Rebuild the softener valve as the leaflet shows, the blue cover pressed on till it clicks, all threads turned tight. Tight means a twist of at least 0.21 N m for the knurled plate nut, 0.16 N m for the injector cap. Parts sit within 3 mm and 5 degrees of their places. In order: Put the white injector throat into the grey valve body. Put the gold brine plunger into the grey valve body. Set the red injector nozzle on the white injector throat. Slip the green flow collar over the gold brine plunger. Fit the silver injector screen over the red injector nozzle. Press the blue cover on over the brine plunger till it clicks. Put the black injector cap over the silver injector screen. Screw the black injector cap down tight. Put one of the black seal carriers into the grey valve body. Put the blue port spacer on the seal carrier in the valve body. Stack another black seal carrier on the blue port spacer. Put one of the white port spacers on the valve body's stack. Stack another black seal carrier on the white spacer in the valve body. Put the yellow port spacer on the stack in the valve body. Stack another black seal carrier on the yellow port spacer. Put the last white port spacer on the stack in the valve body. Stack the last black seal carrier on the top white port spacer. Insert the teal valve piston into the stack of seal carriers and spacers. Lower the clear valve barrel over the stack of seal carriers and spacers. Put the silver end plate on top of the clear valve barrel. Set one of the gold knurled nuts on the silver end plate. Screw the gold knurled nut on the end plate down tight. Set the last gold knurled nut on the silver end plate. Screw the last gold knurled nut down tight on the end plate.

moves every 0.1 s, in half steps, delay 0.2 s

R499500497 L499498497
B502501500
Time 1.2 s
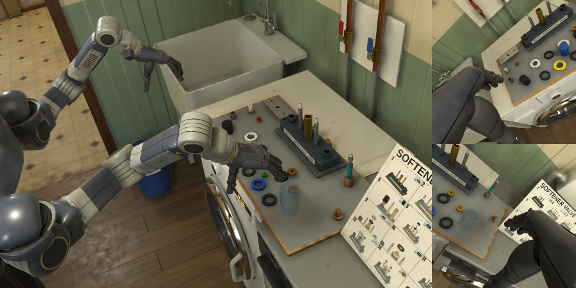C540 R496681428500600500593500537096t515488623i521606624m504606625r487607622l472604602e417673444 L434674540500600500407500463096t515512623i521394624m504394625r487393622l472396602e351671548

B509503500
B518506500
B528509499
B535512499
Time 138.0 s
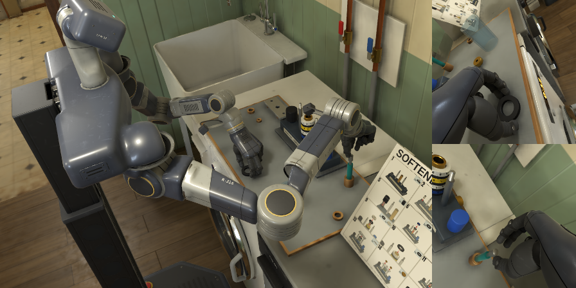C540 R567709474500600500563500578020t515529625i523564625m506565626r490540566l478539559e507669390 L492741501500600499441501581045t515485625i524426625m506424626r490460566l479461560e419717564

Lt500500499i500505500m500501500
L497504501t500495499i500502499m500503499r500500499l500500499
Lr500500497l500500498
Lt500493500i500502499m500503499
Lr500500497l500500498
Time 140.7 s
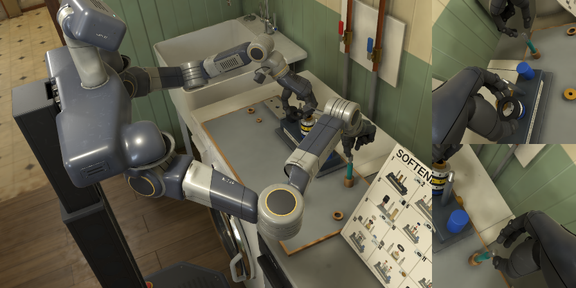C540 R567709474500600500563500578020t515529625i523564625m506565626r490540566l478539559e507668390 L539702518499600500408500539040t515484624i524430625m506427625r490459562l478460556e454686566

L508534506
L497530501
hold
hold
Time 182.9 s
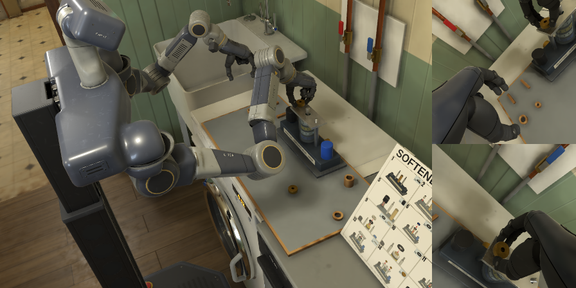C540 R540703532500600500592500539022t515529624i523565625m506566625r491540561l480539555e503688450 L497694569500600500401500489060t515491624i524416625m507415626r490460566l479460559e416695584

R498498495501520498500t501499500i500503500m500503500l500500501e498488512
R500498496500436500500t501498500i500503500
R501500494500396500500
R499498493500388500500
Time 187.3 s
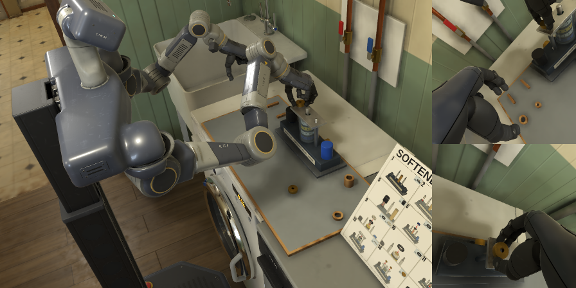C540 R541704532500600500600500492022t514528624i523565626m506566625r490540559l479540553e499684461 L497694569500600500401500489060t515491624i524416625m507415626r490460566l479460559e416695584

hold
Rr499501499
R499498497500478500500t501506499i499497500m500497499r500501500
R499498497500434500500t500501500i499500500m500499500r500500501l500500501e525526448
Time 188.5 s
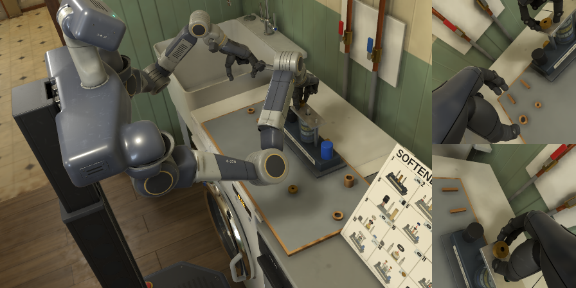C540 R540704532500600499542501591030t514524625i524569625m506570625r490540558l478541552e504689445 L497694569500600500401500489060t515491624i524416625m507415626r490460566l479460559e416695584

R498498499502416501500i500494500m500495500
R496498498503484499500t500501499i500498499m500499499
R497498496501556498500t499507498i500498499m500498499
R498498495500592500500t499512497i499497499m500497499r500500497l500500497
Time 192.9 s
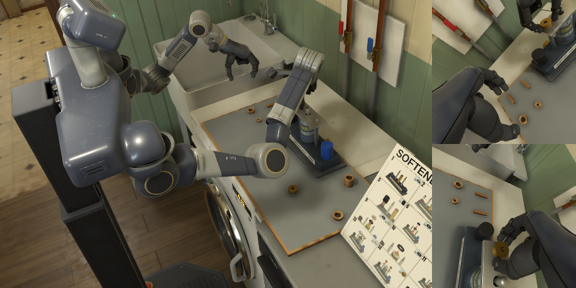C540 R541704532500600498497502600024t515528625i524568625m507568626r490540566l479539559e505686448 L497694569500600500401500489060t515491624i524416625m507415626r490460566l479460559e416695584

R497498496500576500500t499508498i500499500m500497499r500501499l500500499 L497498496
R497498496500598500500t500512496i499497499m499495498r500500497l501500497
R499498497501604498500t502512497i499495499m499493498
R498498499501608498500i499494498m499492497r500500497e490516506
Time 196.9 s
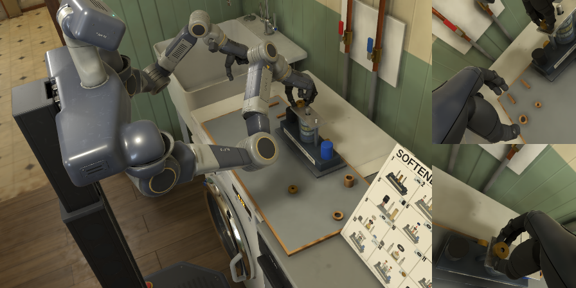C540 R540704532500600499596500527024t516527625i524566625m507567626r490541557l478541552e500687458 L497694569500600500401500489060t515491624i524416625m507415626r490460566l479460559e416695584

R499500497502390501500m500501500
R501498498502392501500
R499498497502394501500t500506500i500496500m500495500r500499509l501499508
R499498497502398501500
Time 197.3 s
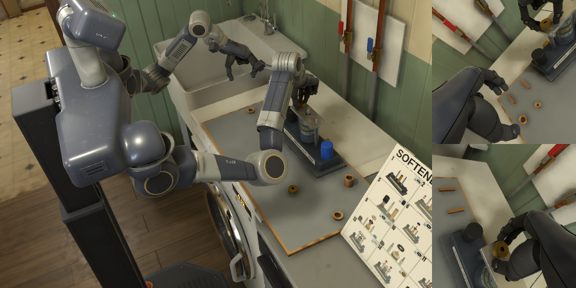C540 R541704532500600499545501589030t515525625i524569625m507570625r490541557l478540552e504690446 L497694569500600500401500489060t515491624i524416625m507415626r490460566l479460559e416695584

R498498499502406501500t500506500i500495500m500494500l501499506
R496498498502468501500t500502499i500499499m500499499
R497498496501544498500t499506498i499498500m500498499r500501499l500500499
R498500495501588498500t499512496i499498499m499497498r500500497l500500497e497548462
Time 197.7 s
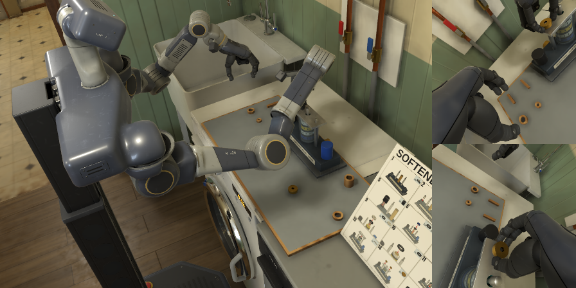C540 R541704532500600500479500598023t516527625i524566626m507566626r490540566l479539560e506681450 L497694569500600500401500489060t515491624i524416625m507415626r490460566l479460559e416695584

R497498496500602500500t501513496i499496499m499494498l501500497
R498498499500606500500t501511497r500500497
R498498499500610500500i499494499m500493498r500500497l501501497
R498498499500612500500i499495499r500500497
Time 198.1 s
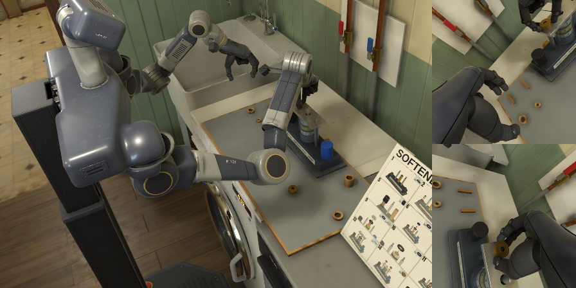C540 R541704531500600499532501595022t515530624i524567625m506567626r490540564l479539557e505688444 L497694569500600500401500489060t515491624i524416625m507415626r490460566l479460559e416695584

R500498500500612500500r500500497
R501498498501612498500t501506499i500498500m500496499r500500499
R499498497501612498500t500501500i500501500m499500500r500500501l500499501e474454581
R499498497500570500500t500499500i500502500m500502500r500500502
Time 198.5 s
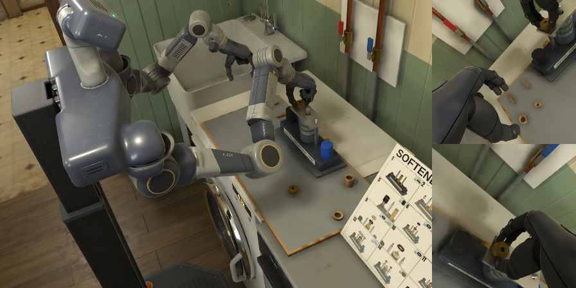C540 R540704532499600500595500531022t515529624i523566625m506566625r491540560l479540554e502689452 L497694569500600500401500489060t515491624i524416625m507415626r490460566l479460559e416695584

R499498497498482499500t500498500i500503500m500503500
R500498496500416500500i500503500m500503500
R500498491500392500500i500501500m500502500
R499498493500388500500
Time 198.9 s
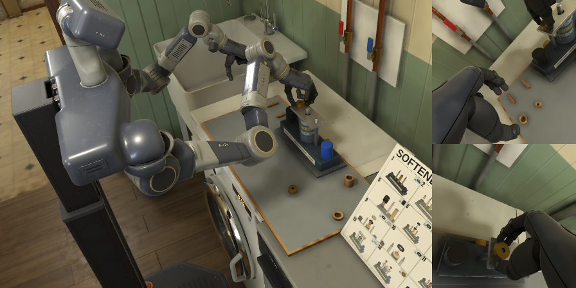C540 R540704533500600500599500511027t514527624i524568625m506569626r491540562l479539555e499684460 L497694569500600500401500489060t515491624i524416625m507415626r490460566l479460559e416695584

R499500497500386500500t500499500l500500501e519510445
R498498499502388501500r500500502l500500502
R498496499502390501500m500499500
R499496497502394501500t500505500i500495500m500494500r499500504l500500503
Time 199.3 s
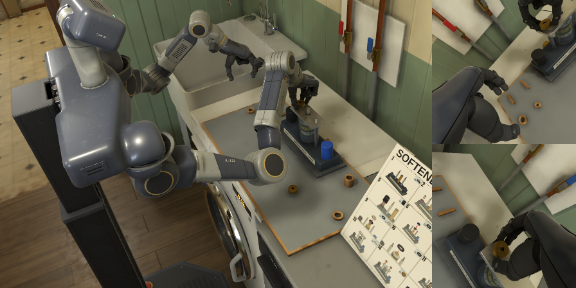C540 R541704532500600499559501580029t515526624i524569625m506571626r491540562l479539556e504690446 L497694569500600500401500489060t515491624i524416625m507415626r490460566l479460559e416695584

R499496497502398501500
R498496499504414502500t500505500i500501500m500494500l500500502
R498498499503484499500t500502499i500499499m500498499
R499498497501556498500t500507498i500497499m500498498r500501499l500500499
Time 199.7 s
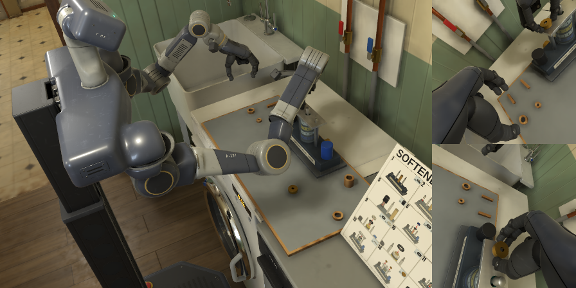C540 R541704532500600499487501599023t515527625i524566626m506567626r490540566l479539559e506683448 L497694569500600500401500489060t515491624i524416625m507415626r490460566l479460559e416695584

R498500495500592500500t500512497i499494499m500496498r500500497l501500497
R497498496502602501500t501513497i499494499m500495498e494534477
R496498498501608498500t502511497m500494498r500500497l501501497
R498498499500610500500r500500497l501501497
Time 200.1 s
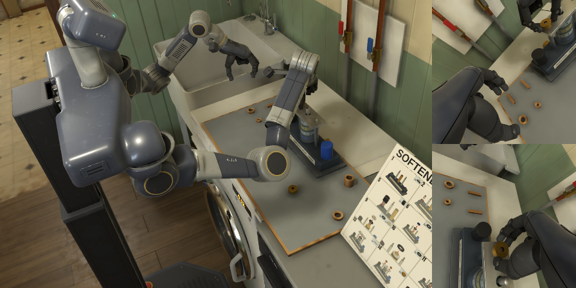C540 R541704532500600499526501596022t514529624i524566625m506567625r490540564l479539558e506687445 L497694569500600500401500489060t515491624i524416625m507415626r490460566l479460559e416695584

R498498499500612500500
R498498499500612500500r500500498l500500498
R498498499500612500500t501505499i499497499m500497499l500500499
R498498499500610500500t500501500i500501500m500501500r500500501l500500501e473450583
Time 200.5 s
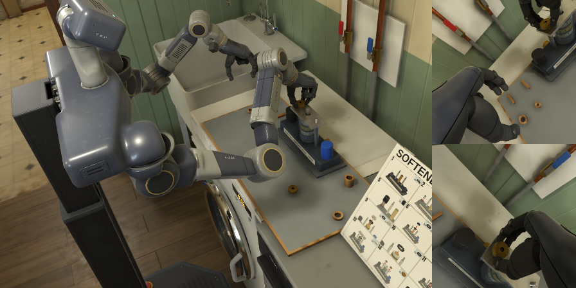C540 R540704532500600500588500547022t514529624i524566625m506566625r490540561l479540554e503689449 L497694569500600500401500489060t515491624i524416625m507415626r490460566l479460559e416695584

R499498497500554500500t500499500i500502500m500502500
R499498497498466499500t501498500i500504500m500503500
R499500493498408499500t501497500m500502500
R500500491500390500500i500502500
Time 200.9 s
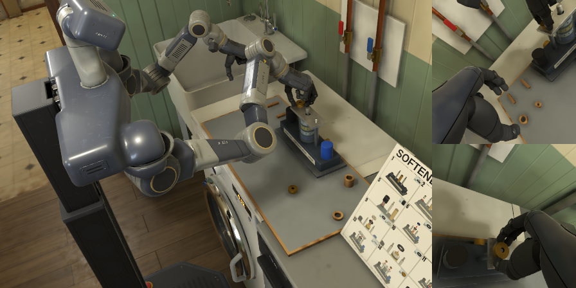C540 R540704532500600500600500497025t514527624i524567625m506568626r490540562l479540555e499682462 L497694569500600500401500489060t515491624i524416625m507415626r490460566l479460559e416695584

R500498496501388503500
R498498499499388502500t500499500r500500502l500500501
R498498499500390500500l500500502
R499498497502392501500r500500502
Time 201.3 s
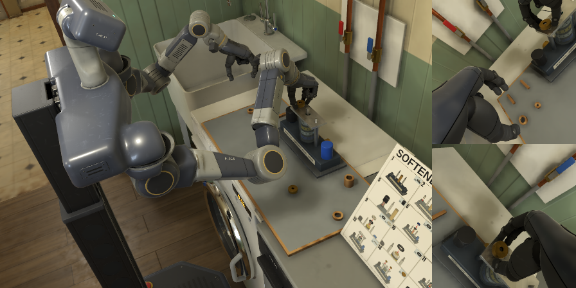C540 R541704532500600499572501570029t514525624i524570625m506570626r490540562l479540555e504689448 L497694568500600500401500489060t515491624i524416625m507415626r490460566l479460559e416695584

R499498497504394502500t501505500i500496500m500494500r500500503l500499503
R499496497502398501500
R498496499502426501500i500495500m500494500
R496498498502498501500t500500499i499500500m500498499
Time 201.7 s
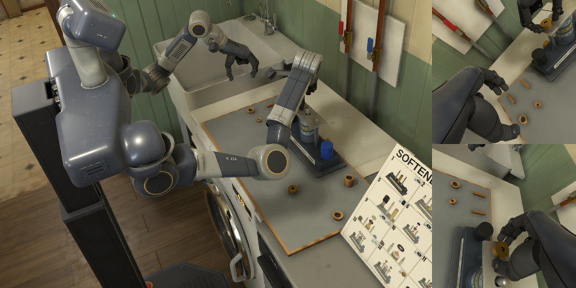C540 R541704532500600499500501600026t515527624i524568625m506568626r490540565l478539558e506686446 L497694569500600500401500489060t515491624i524416625m507415626r490460566l479460559e416695584

R497500496501566498500t499505499i499499500m500498499r500501499e490550477
R498498495501596498500t500511497i499497499m500496498r500500497l501501498
R500498496500604500500t501513497i500495498m500494497
R499498497500608500500t502510497m500493497r500500497l501501497
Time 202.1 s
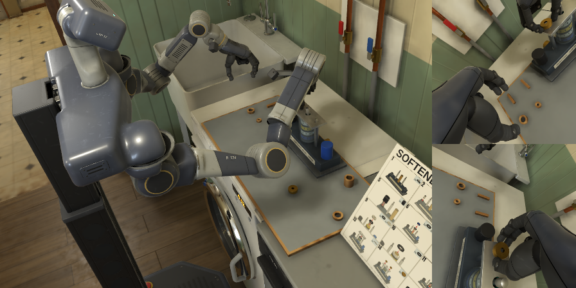C540 R541704532500600499511501599024t514528624i523567625m506567626r490540565l478539559e506685447 L497694569500600500401500489060t515491624i524416625m507415626r490460566l479460559e416695584

R498498499500610500500i499494499r500500497
R498498499501612498500r500500497l500500498
R498496499501612498500t501508498i499496499m500495498r500500498l500500498
R498496499500612500500t500504499i500498499m500498499r500501500l501500500
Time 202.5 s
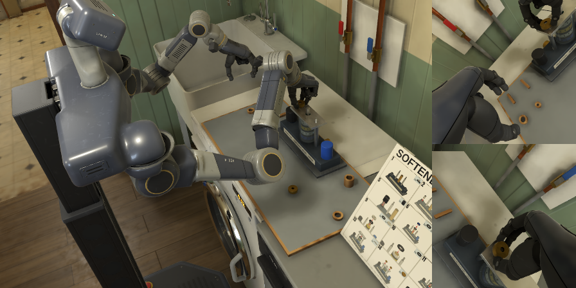C540 R541704532500600500579501561022t515529624i524566625m506566625r490540562l479540556e502691448 L497694569500600500401500489060t515491624i524416625m507415626r490460566l479460559e416695584

R498496499500606500500t500500501i500501499m500501500r500500502l500500501e476448578
R499496497500538500500t500499500i500503500m500502500
R500496496500450500500t501498500i500503500m500502500l500500501
R499500493500402500500
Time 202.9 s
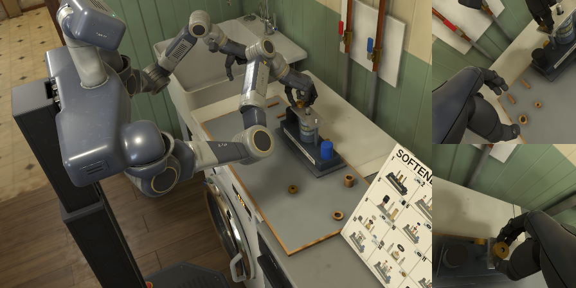C540 R540704532500600500600500491024t513527624i524567625m506568625r490540562l479540556e498684463 L497694569500600500401500489060t515491624i524416625m507415626r490460566l479460559e416695584

R499500493500390500500i500499500
R498500495500388500500i500499500
R498498499500386500500t500499500m500501500l500500501
R498498499500388500500r500500501
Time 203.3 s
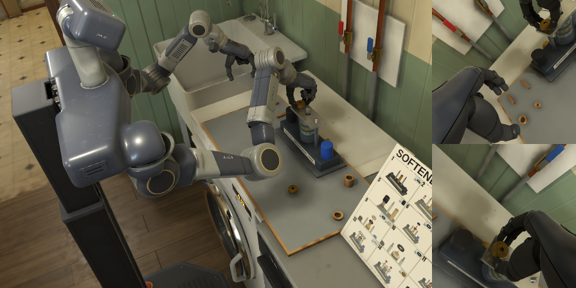C540 R541704531500600500583500556027t514526624i524569625m506569625r490540563l479540556e501690452 L497694568500600500401500489060t515491624i524416625m507415626r490460566l479460559e416695584

R499498497502392501500t501500501m500498500r500500503l500499503
R501498498502396501500t501504501i500497501m500495500r500500503
R501498498502400501500m500495500
R496496498502438501500t500506500i500501500m500495500
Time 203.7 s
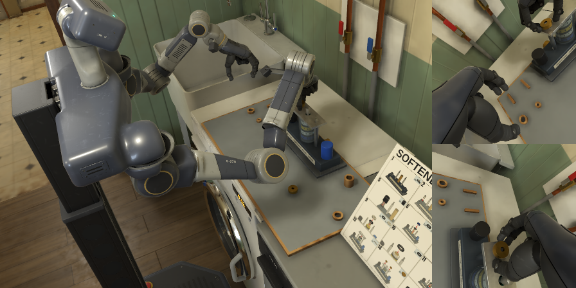C540 R541704532500600499515501599028t515525624i524568625m506569625r490540564l479539558e504689446 L497694569500600500401500489060t515491624i524416625m507415626r490460566l479460559e416695584

R495498497502514501500t500503499i499497499m500499499
R496498495500574500500t500508498i499496499m500497499r500500499l500500499e497544462
R497498494501600498500t502512497i499494499m500495498r500500497l501500497
R497498496501606498500t502513497i499494499m500494498
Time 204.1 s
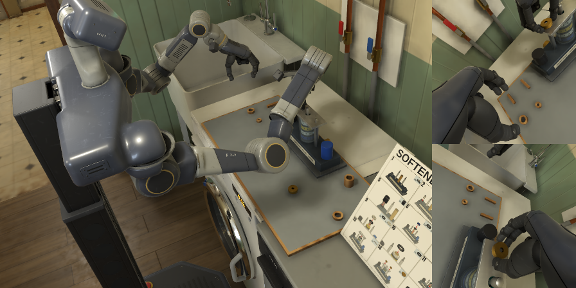C540 R541704532500600499496501600024t514527625i524567625m506566626r490540566l479539559e505683449 L497694569500600500401500489060t515491624i524416625m507415626r490460566l479460559e416695584

R498498499502608501500t503511497i499493498m500493497r500500497
R498498499500610500500r500500497l501501497
R498498499500612500500
R498498499501612498500t502508498i499495499m500496499l500500499
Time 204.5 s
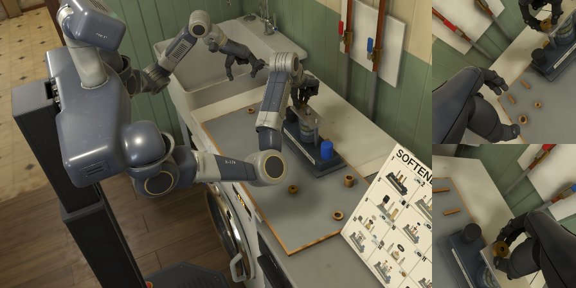C540 R541704532499600500568500573021t514529625i524566625m507566625r490540562l479539556e504691446 L497694569500600500401500489060t515491624i524416625m507415626r490460566l479460559e416695584

R498498499499612497500t501503500i500499500m500499500r500500501l500499501e477458580
R498498499498604499500t500499500i500501500m500501500r500500502
R498496499498566499500t500498500i500503500m500502500l500500502
Rt501498500i500504500m500504500l500500501
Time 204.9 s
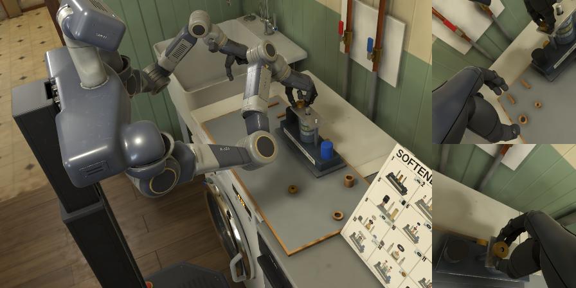C540 R541704532500600501600500500023t513528625i524566625m507566625r491540561l479539555e499686459 L497694569500600500401500489060t515491624i524416625m507415626r490460566l479460559e416695584

R498498495500504500500t501497500i500505500m500504500
Rt501495500i500503500m500504500r500500502l500500501
Rt501496500i500501500m500502500l500500502
R499500497500494500500
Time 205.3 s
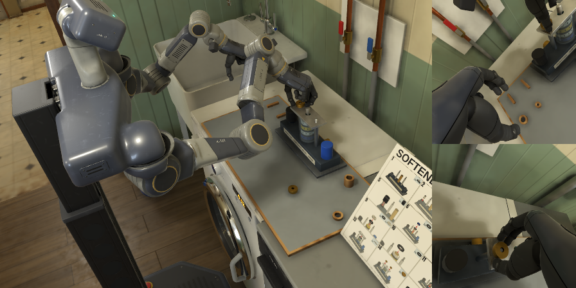C540 R540704532500600500598500480030t514525625i524571625m507570626r491540563l479539556e497682466 L497694569500600500401500489060t515491624i524416625m507415626r490460566l479460559e416695584

R501500498500458500500r499500502l500500502
R502500496499420502500t501500500
R501498494500402500500
R499498493500400500500r500501501e525524430
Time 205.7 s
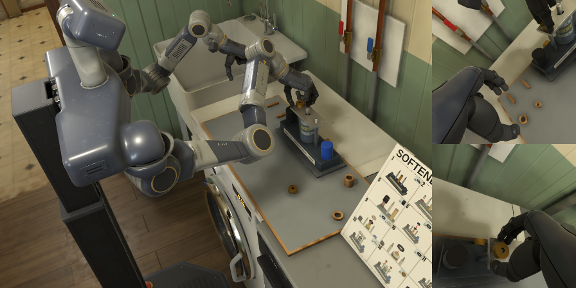C540 R541704532500600500600500501034t514522625i524571625m507572626r490540565l479539559e498684463 L497694569500600500401500489060t515491624i524416625m507415626r490460566l479460559e416695584

R498498495500400500500
R498498499502398501500
R498498499502398501500
R501498498502398501500t500506500i500496500m500495500
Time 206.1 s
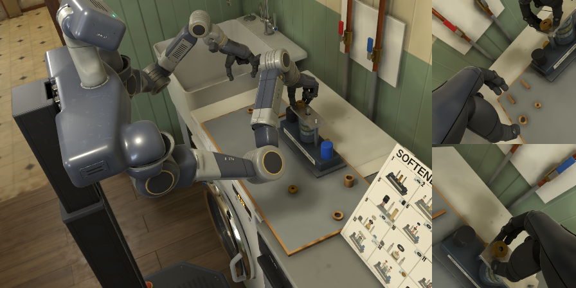C540 R541704531500600499572501569034t515522625i524571625m507572626r490540566l478539559e503690448 L497694569500600500401500489060t515491624i524416625m507415626r490460566l479460559e416695584

R501498498502398501500i500495500m500494500
R499498497502406501500t500506500i500495500m500494500
R496496498503442499500t500506500i500495500m500494500
R496498498503478499500t500505500i500499500m500497500
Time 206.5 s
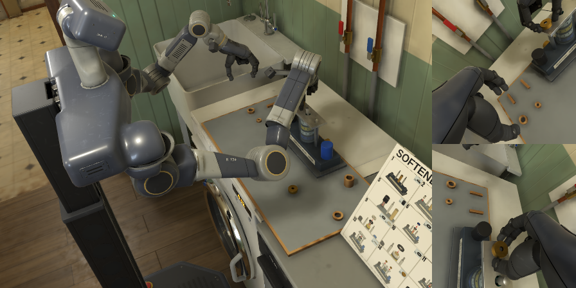C540 R541704532500600499505501600025t515527625i524568626m507567626r490540566l478539559e505687446 L497694569500600500401500489060t515491624i524416625m507415626r490460566l479460559e416695584

Rt500506498i499497499m500498499r500500499
R498498495500506500500t501516495i499493498m499494497r500500497l501500498
R497500496498540499500t502523491i498488496m499489495
R497500496498576499500t502524491i498487496m499488495r500500497l501501497
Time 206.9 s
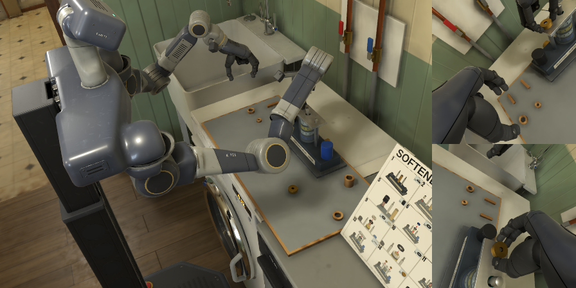C540 R541704532500600501488499599022t515528625i524567626m507565626r490540566l478539559e506683449 L497694569500600500401500489060t515491624i524416625m507415626r490460566l479460559e416695584

R497498496500592500500i498486496m500488495r500500497
R499498497500596500500t504523492r500500497l501500498e494518495
R498498499500596500500r500500497l500500498
R498498499500596500500r500500497l500500498
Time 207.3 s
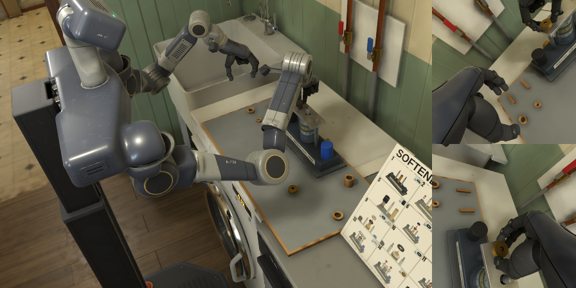C540 R541704531500600500542500591019t514530624i524566625m506564625r490540562l479540556e504689445 L497694569500600500401500489060t515491624i524416625m507415626r490460566l479460559e416695584

R498498499500596500500
R499498497501590498500t507524492i498489497r500501497l500501498
R501496498501558498500
R501496498
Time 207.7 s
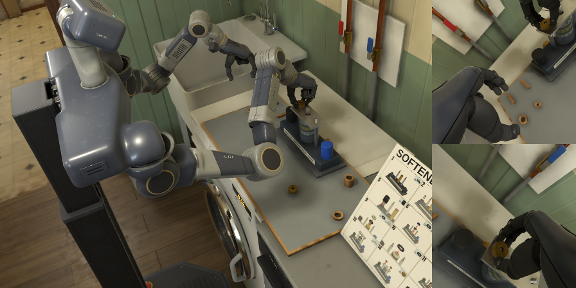C540 R541704532500600500591500542019t512530624i524565625m507564625r490540559l479540554e502689450 L497694569500600500401500489060t515491624i524416625m507415626r490460566l479460559e416695584

Rt508525491r500501498l500501498
hold
Rt507519494i498492497m499491496r500501499
Rt502507498i499497499m500497499r500500501l500500501
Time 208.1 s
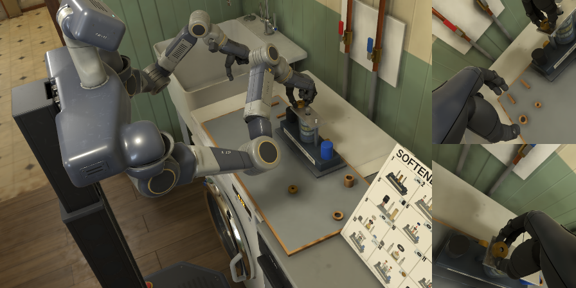C540 R541704532501600500597500526019t512530624i525565625m507564625r490541557l478541551e501688455 L497694569500600500401500489060t515491624i524416625m507415626r490460566l479460559e416695584

Rt500499500i500501500m500501500r500499501
Rt500498500i500502500m500502500
R499498497t500498500i500504500m500504500l500499501
Rt500497500i500505500m500505500
Rt502495500m500505500r500500503l501498503
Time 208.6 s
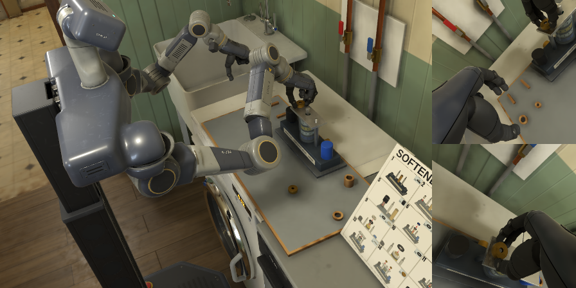C540 R541704532501600500597500526023t511527624i525566625m507565625r490541557l478541552e501688455 L497694569500600500401500489060t515491624i524416625m507415626r490460566l479460559e416695584

Rt503496500r500499503
Rt503498500i499501500r499501505l501498503
Rr500500505l500500504
R499498497500494500500r500500504
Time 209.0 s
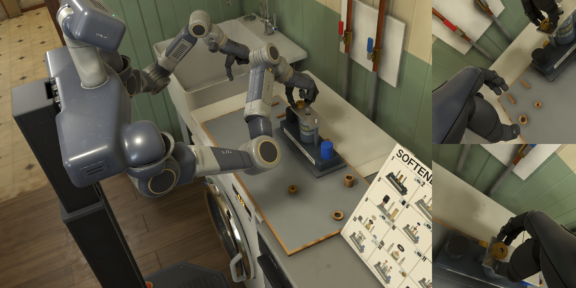C540 R541704532500600500597500526033t513522624i525571625m507570625r491540559l479539554e501688455 L497694569500600500401500489060t515491624i524416625m507415626r490460566l479460559e416695584

R499498497500458500500r500499503l500501503
R497500496500420500500r500500502e517514450
R498500495502404501500l501500501
R501498494502400501500t500504500i500496500m500496500
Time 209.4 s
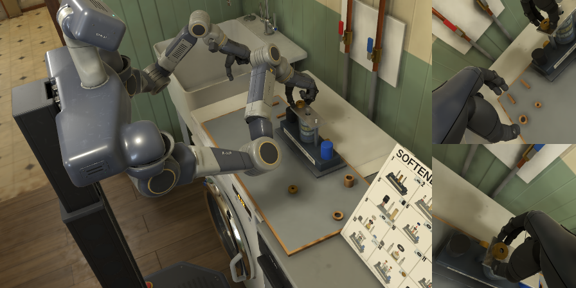C540 R541704532500600499592500538033t515522624i524571625m507571625r490540564l478539558e501689453 L497694569500600500401500489060t515491624i524416625m507415626r490460566l479460559e416695584

R500498496500398500500t500505500m500495500
R498498499500404500500t500505500i500496500
R498496499502440501500t500504500m500495500
Rt500504500i500501500m499500500
